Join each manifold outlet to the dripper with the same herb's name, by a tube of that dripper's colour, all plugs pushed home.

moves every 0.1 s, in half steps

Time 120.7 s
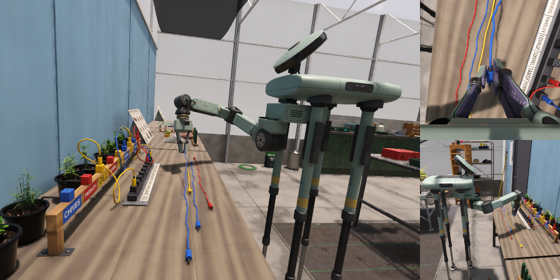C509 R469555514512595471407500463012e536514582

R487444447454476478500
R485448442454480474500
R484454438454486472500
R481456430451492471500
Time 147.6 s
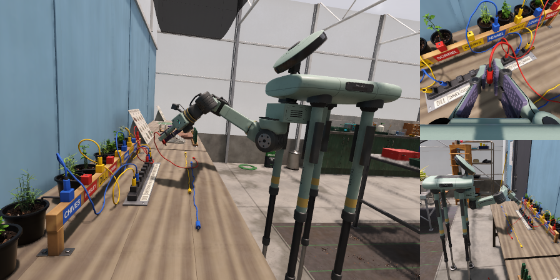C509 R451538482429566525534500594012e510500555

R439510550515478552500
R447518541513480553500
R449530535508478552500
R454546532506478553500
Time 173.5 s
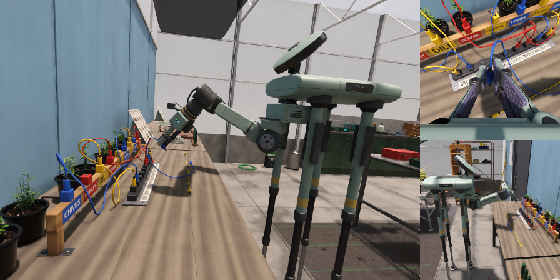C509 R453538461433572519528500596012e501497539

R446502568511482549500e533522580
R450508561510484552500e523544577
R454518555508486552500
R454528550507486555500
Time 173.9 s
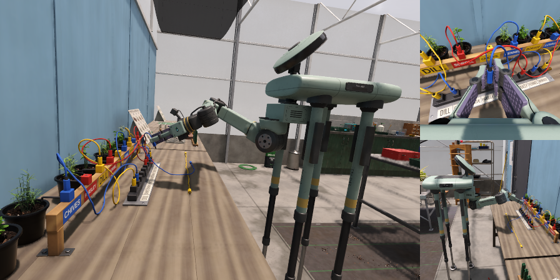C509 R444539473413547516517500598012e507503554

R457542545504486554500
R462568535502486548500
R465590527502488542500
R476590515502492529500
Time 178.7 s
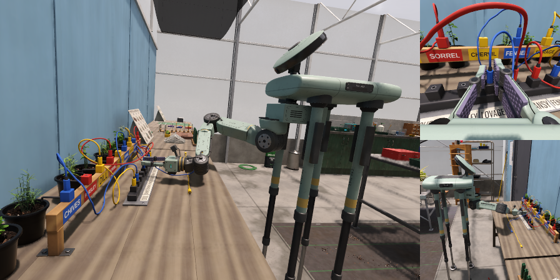C509 R433568483400505505505499600016e505524560

hold
hold
hold
R523494500
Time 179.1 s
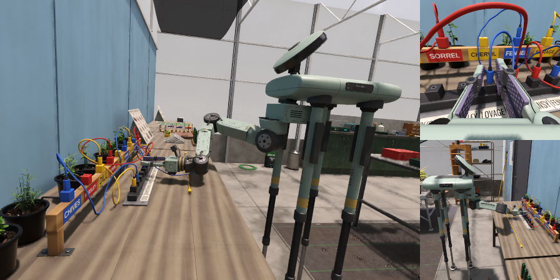C509 R433568483400505505505499600022e505524560

R544484499
R542462500500496500497
R524442502500488500500
R513426508499474496500
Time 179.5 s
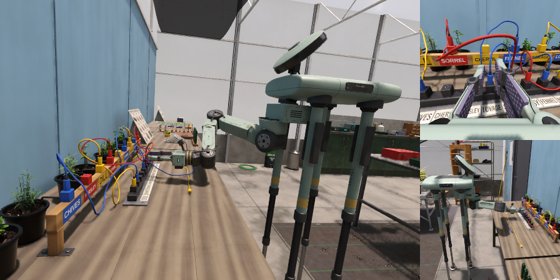C509 R441559483400506499499499600019e509519563

R515422512499458492500e624414585
R517436517500448489500e653424589
R518450519503444490500e657444575
R518462521505444490500
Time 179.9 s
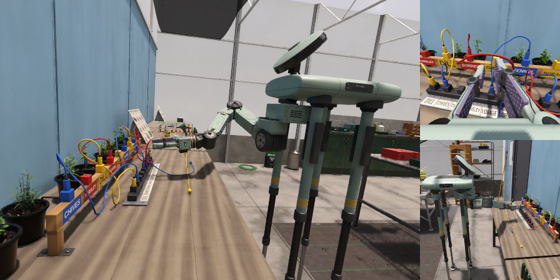C509 R444546486407512465465499594019e537503579

R519472523506444487500
R518478527508446487500
R518480532508446487500
R519484534510446488500
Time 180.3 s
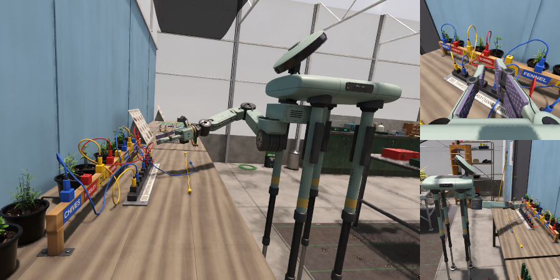C509 R447542490424522438437500578019e558504586

R517488536513446489500
R518490538517446488500
R519492540519448487500
R520494544522448490500e468502494
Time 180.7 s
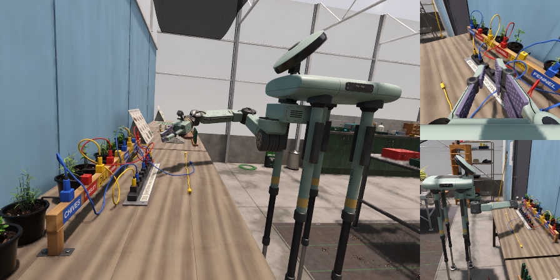C509 R452540499458537417411500545019e560512589

R521498548523450492500e460492489
R523500553525452493500
R524502555529454492500
R524504561534454494500
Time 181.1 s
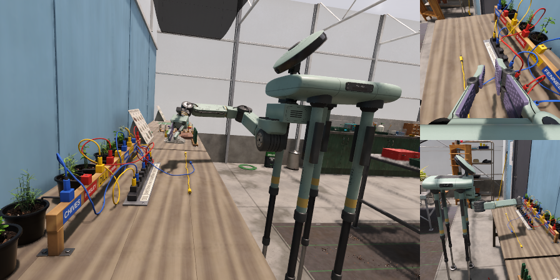C509 R458540510488554417401500514019e553509587

R526508565537456497500
R527512575540460500500
R529514579543464501500e483484487
R529516587547468506500e494494496
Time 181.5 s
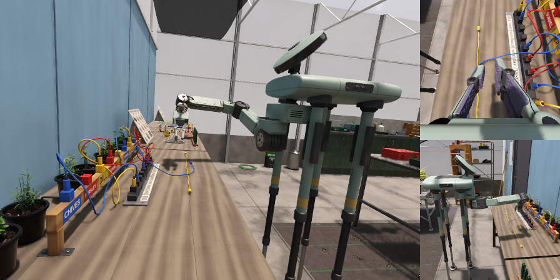C509 R464542525509575435401500486019e547504583

R531522591548474508500e508502504
R531526597553482511500e527486503
R531532597553486513500e541476502
R529540598554492514500e550488510
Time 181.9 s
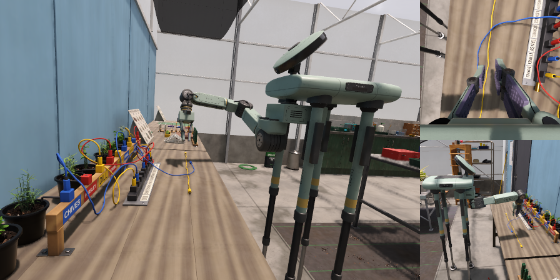C509 R471547545509594467403500474019e552502584

R529552598554498514500e556496514
R526574589550502514500e553512517
R523592575543502512500e544534520
R514590546526500508500e524544519
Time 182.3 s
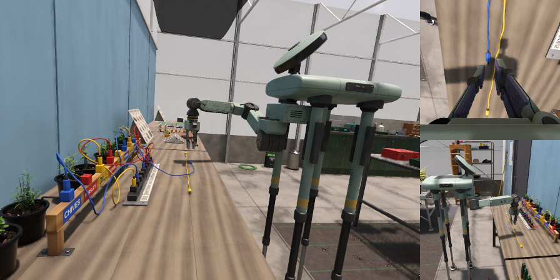C509 R477563562500600499403500475019e562504587

R506574523514500503500
R499540504505500502500
R500514500
hold
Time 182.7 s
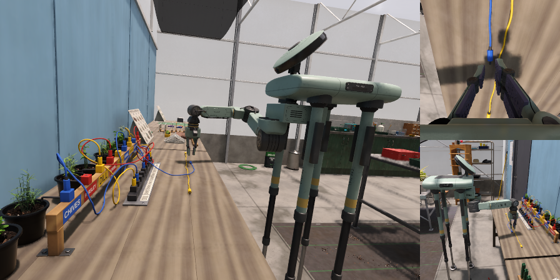C509 R477570563499600502403500475019e564509589

R500500500
R501506496
R508534474
R513560455
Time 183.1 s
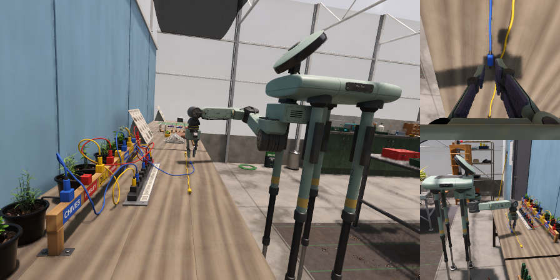C509 R478573562499600502403500475019e564510589

R512558462
R505540483
R501522497
R500514500
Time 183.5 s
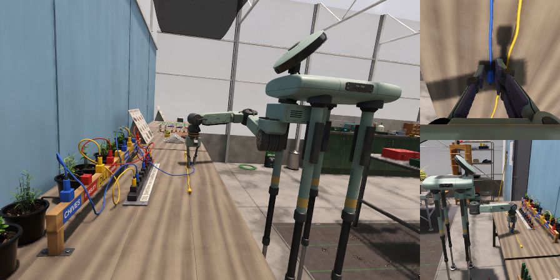C509 R479582557499600502403500475019e563513590

hold
R501502502
R501500502500500500481
hold
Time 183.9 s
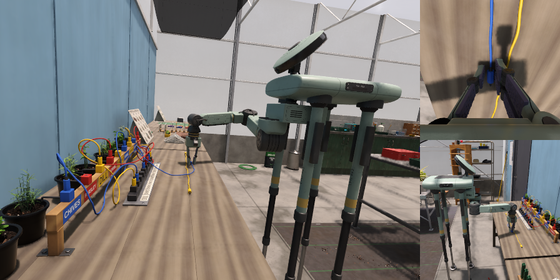C509 R479583557499600502403500475018e563514590

hold
hold
hold
hold
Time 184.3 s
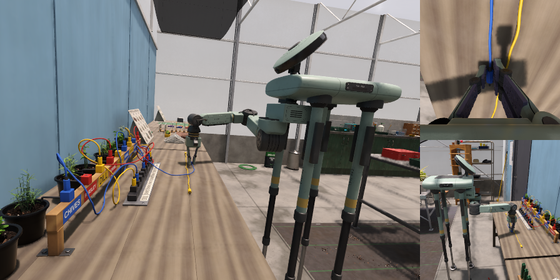C509 R479583557499600502403500475013e563514590

hold
hold
hold
hold
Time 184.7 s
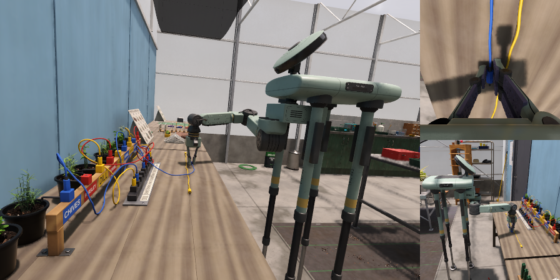C509 R479583557499600502403500475012e563514590

R500474500
R497444499497502499500
R491408499488504496500
R484392497476508494500
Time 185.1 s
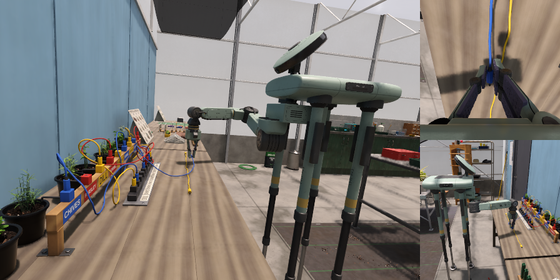C509 R478573557500600499403500476012e563510589

R474384499465512491500
R465392498456516490500
R459408498452518492500
R454422495450520492500
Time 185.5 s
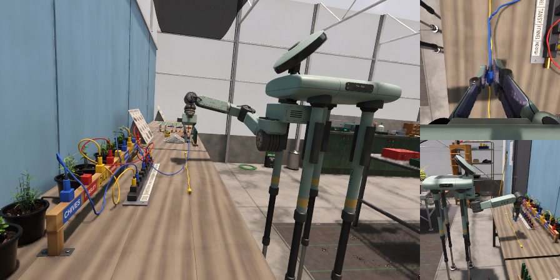C509 R472551556504596471401500486012e557509588

R452434496451522494500
R448442497452524496500
R446448498451526499500
R444452499451526501500
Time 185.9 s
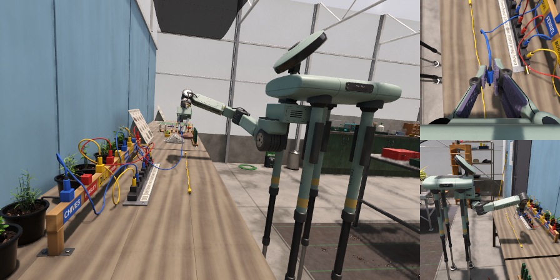C509 R462538556498580441400500503012e549514587

R442456500455528504500
R440456498455530506500
R438460499456532507500e491534503
R434460500457534509500e499536504
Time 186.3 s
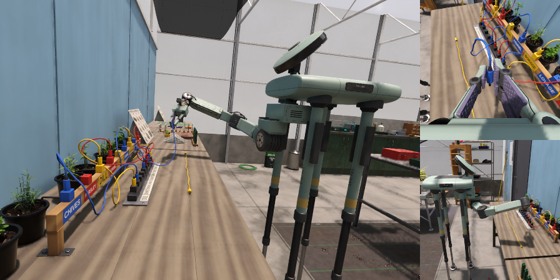C509 R448528556479555419403500526012e545521587

R432464501460536512500e503542508
R432466501463536515500e512544509
R430468502464538517500
R429472502468540518500
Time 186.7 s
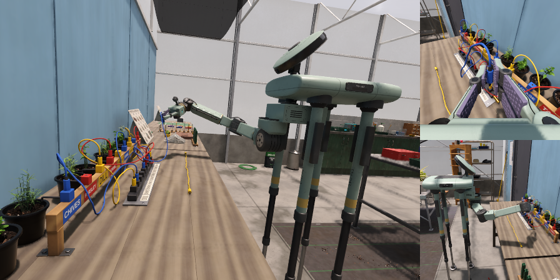C509 R434521557453530417413500549012e546530588

R423474504470544517500
R421478505475546518500
R420482503479548518500
R420490503483550519500
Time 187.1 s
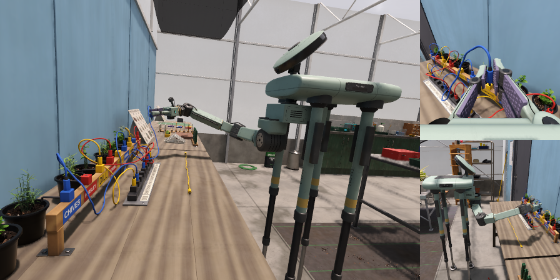C509 R420517558430512430429500571012e548538589

R423502504488552515500
R424514506492554513500
R425536504496554508500
R429562502499552504500
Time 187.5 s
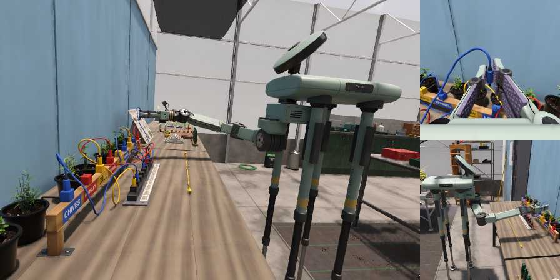C509 R402521559407501463463501593012e548537589

R446592504502544499500
R463610505503534497500
R482600502502518495500
R492578501501508497500
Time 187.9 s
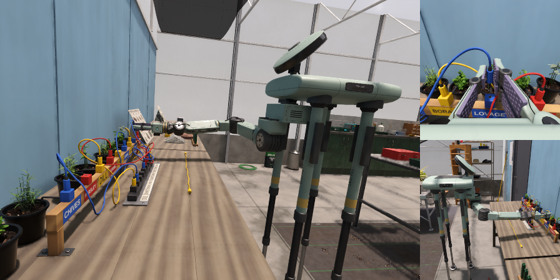C509 R395541560402502482482500598012e544528588

R498544501
hold
hold
hold
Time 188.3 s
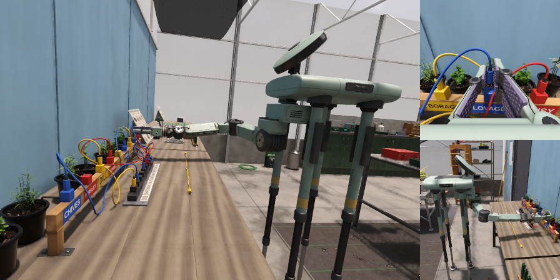C509 R395544560402502483483500598012e544531588

hold
R499506498501500497500
R499512498503500497500
R499516498
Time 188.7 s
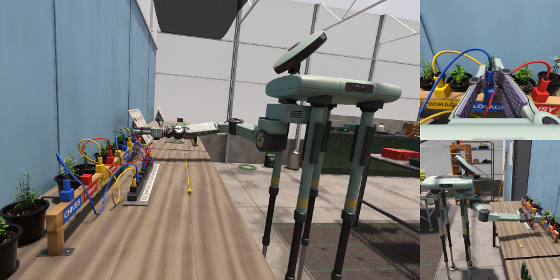C509 R395546560402504483482499598012e543530587

R500520500
R500524500
R499526498
R499532498
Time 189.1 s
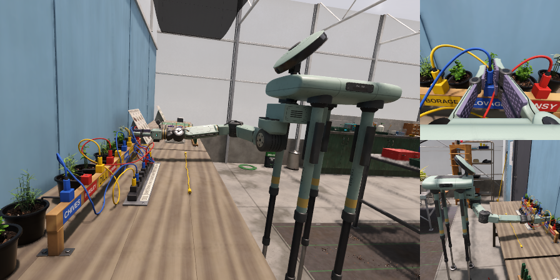C509 R395548560402502483483498599012e543533588

R499536498
R497540499
R497540499
R497540499
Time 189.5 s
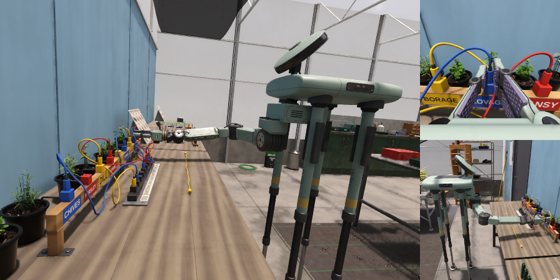C509 R395550560401500483483498599012e543538588

R497544499
hold
hold
R497534499
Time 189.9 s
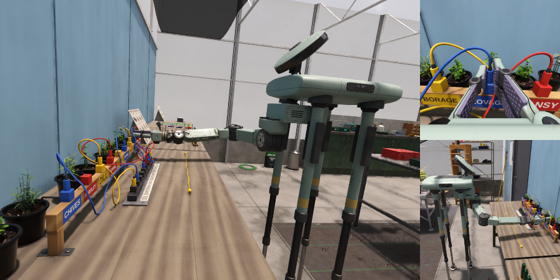C509 R395550560401499483483498599012e543540588

R497522499
R497508499
R497498499
R497496499
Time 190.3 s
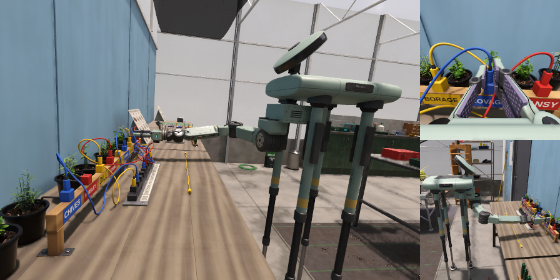C509 R395550560402503483483499598012e543535588

R499496498
hold
hold
R499496498501500502510
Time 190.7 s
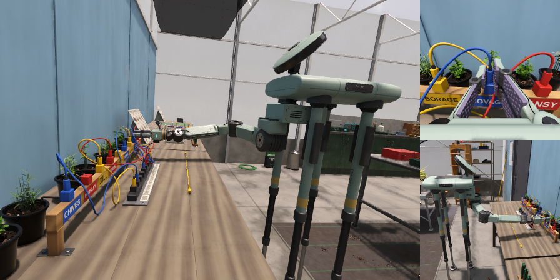C509 R395550560402504483483499598012e543533588

hold
R500498500500500500500
R501502502
hold
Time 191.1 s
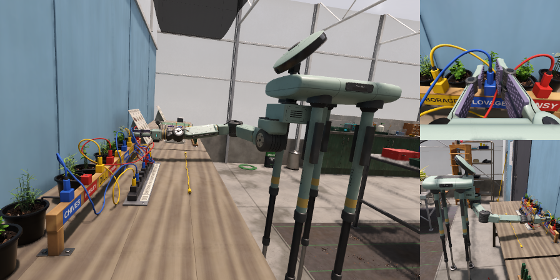C509 R395549560402504483483498598022e543533588

hold
R523498504
R544490510
R543468512501498497497
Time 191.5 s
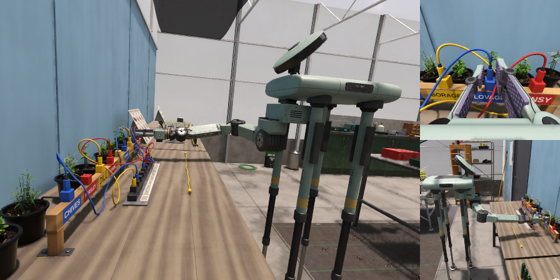C509 R401548561402504483483498598022e547531589

R531446510501496491500
R528432518504488477500
R537434527508482463500
R546448539512476455500e528418488
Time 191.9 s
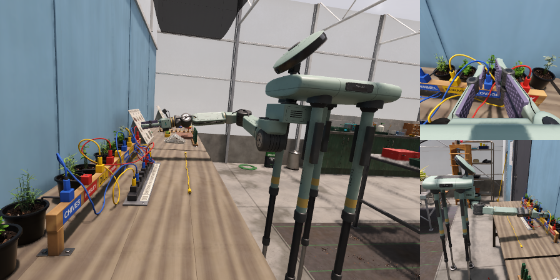C509 R408535565406523475474499596019e554515589

R549466542515472454500e512440487
R550486546518470455500e496466489
R553496551519468457500e480474486
R553504553520468461500e467480484
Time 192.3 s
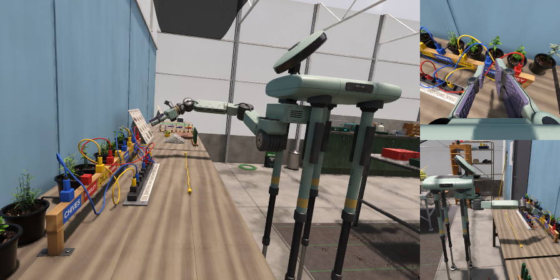C509 R419532575425553461454500589019e555506586

R555508557524464461500
R557516558526464465500
R558520562526462467500
R562524565527460469500
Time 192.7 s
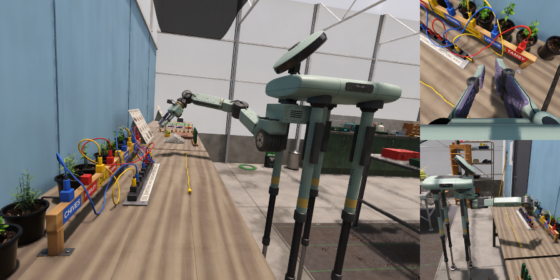C509 R431534587451575456433499574019e546503582

R559526564528458473500
R560532566530456476500
R560534566530456478500
R557536564529456481500
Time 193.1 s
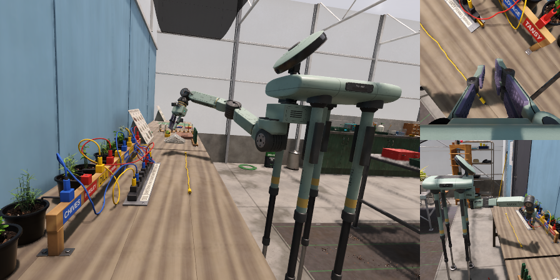C509 R444539599477589461414500551019e535504578

R557538562532454484500
R554542561534454488500
R551546560535454490500
R548550557533454492500
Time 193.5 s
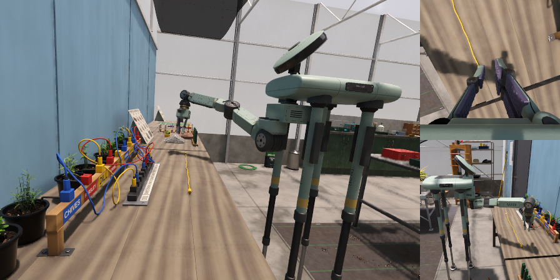C509 R455548611495597478402500520019e533504577

R542558551532456495500
R538572546533456499500e558490526
R533584539530460500500e560496525
R525584527522472501500e546504522
